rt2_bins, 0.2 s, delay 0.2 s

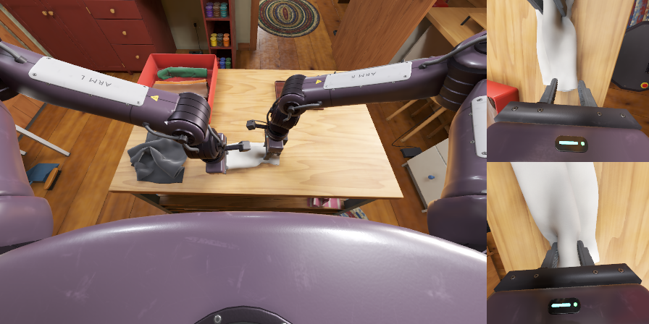R 443 -88 25, 0 14 -99, 100 0 0, 36. L 376 62 87, 31 -14 -94, -95 0 -31, 40. Base. Head 0 63. Camera 98 0 605, 46 0 -89, 0 -100 0

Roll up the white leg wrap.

0 121 128 131 128 125 128 174 128 128 128 128 128 128 162 128 128 128 128 128
